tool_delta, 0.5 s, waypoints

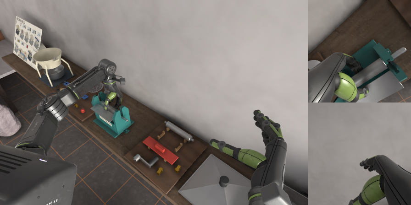R 167 350 280, -40 19 90, 87 -22 44, 96, tips 15 -12 123, 21 106 124, 4 106 125, -13 107 122, -28 104 102. L -251 730 741, -43 75 -50, -50 -66 -56, 37, tips 15 -22 124, 24 -74 125, 7 -74 125, -10 -43 57, -22 -41 51. Camera 837, -2 68 73, 100 3 0

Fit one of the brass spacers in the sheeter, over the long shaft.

R500500500500500500500 L500501500500500500501t500503500i500501500m499500500r500502508l501502508
